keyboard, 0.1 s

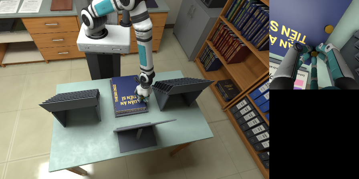R 124 903 555, 0 100 0, 96 0 -28, 27, tips 0 -22 147, 20 -7 147, 13 17 146, -12 17 146, -21 -7 146. Base. Camera 978, 6 82 57, 100 -8 0

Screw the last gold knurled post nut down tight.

> w1 q11
